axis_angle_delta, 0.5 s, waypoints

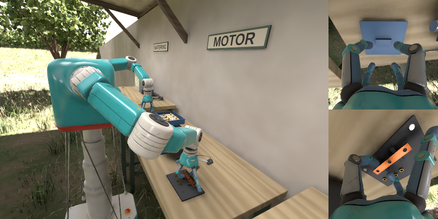R 407 -393 781, 0 1 -100, -100 -6 0, 28, tips 0 -21 111, 94 0 110, 0 21 111, -94 0 110. L 383 214 895, 1 0 -100, 63 -78 1, 64, tips 0 38 123, 38 0 123, 0 -39 123, -38 0 123. Base. Camera 80 -885 1291, 35 88 -32, 93 -36 5

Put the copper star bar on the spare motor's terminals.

right position: 0.1 0.1 -0.4; rotation: -0.08 -0.67 -0.74 0.4; thumb: 0.0 0.0 0.0; index: 0.2 0.0 -0.2; middle: 0.0 0.1 0.0; ring: -0.2 0.0 -0.2
left thumb: 0.0 0.0 0.0; index: 0.1 0.0 0.0; middle: 0.0 0.0 0.0; ring: -0.1 0.0 0.0
